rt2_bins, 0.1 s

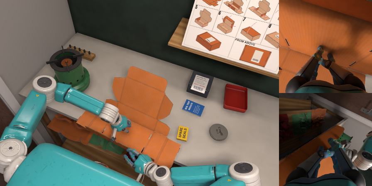R 299 -36 922, 32 82 -48, 45 31 83, 0, tips 0 19 111, 18 0 131, 0 22 129, -16 0 130. L 435 56 882, 28 -19 -94, -76 55 -33, 0, tips 0 -21 112, 17 0 131, 0 -24 130, -17 0 130. Base. Camera -75 -228 1945, 56 23 -80, 39 -92 1

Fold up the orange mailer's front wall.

0 134 128 129 118 129 130 255 128 128 128 128 128 128 128 128 128 127 128 129 128 128 128 128 128 128 255 128 128 128 129 128 128 128 128 128 128 128 128 128 128 128
